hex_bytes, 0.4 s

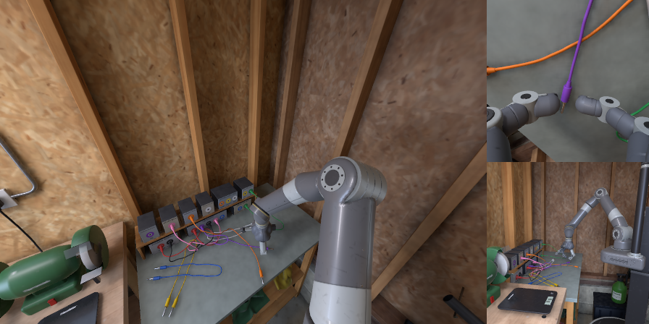R 97 789 527, 7 99 10, -2 -10 99, 17, tips 0 -21 158, 30 122 159, 0 19 160, -30 125 157. Base. Camera 847, 0 50 87, 100 0 0

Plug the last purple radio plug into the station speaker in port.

7FD80C8508077F6863E38800800800800800800800800800800800800800800800
